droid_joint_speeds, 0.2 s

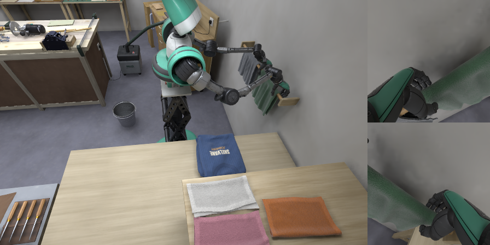R joints 51 13 -31 64 18 -70 23, 667 -160 315, 3 -1 -100, 100 -2 3, 46, tips 15 16 125, 21 77 125, 4 77 125, -13 78 122, -27 80 110. L joints 57 6 -39 57 17 -68 30, 673 75 319, 4 0 -100, -100 1 -4, 46, tips 15 -16 124, 21 -77 125, 4 -77 125, -13 -78 122, -28 -80 110. Torso joints 455. Base. Camera -136 -1001 1126, 11 63 -77, 99 -15 2

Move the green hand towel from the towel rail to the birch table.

[0.00, 0.00, 0.00, 0.00, 0.00, 0.00, 0.00, 0.61, 0.000, 0.027, 0.000, 0.000, -0.022, 0.000, 0.000, -0.025, 0.000, 0.000, -0.028, 0.000, 0.000, -0.014, 0.000, 0.00, 0.00, 0.00, 0.00, 0.00, 0.00, 0.00, 0.61, -0.001, -0.027, 0.000, 0.000, 0.025, 0.000, 0.000, 0.025, 0.000, 0.000, 0.023, 0.000, 0.000, 0.015, 0.000, 0.000, 0.000, 0.000, 0.00]
